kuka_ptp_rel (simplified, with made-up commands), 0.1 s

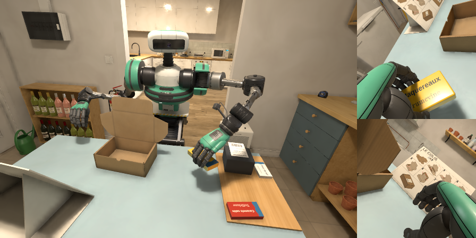R joints -32 23 57 133 92 -59 -42, 352 -402 921, 47 16 -87, 82 29 50, 47, tips 15 16 124, 21 78 125, 4 78 126, -13 78 122, -28 81 109. L joints 108 62 -104 91 123 -54 -32, 545 220 933, -13 -13 -98, -61 79 -3, 53, tips 15 -13 125, 21 -80 125, 4 -81 125, -13 -81 122, -28 -85 109. Torso joints 220. Base. Camera 1077 159 1341, -90 -7 -43, -10 99 4

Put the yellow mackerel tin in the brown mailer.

R: PTP_REL {A1 0.02, A2 0.06, A3 0.09, A4 0.08, A5 0.01, A6 -0.03, A7 0.14}
R: GRIP(46.6)
L: PTP_REL {A1 -0.73, A2 -3.19, A3 0.88, A4 -1.62, A5 2.00, A6 -2.26, A7 -4.27}
L: GRIP(38.0)
